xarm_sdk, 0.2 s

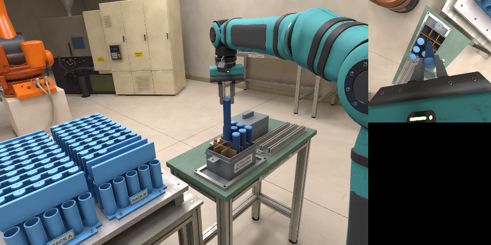R 466 -455 260, 0 0 -100, 93 37 0, 26. Camera 211 358 536, 43 -82 -38, -90 -44 -8
arm.set_servo_cartesian([465.5, -454.5, 259.6, -179.7, 0.0, 112.0])
arm.set_gripper_position(198)

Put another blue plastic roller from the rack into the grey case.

arm.set_servo_cartesian([465.6, -455.2, 250.2, -179.8, -0.1, 112.0])
arm.set_gripper_position(0)
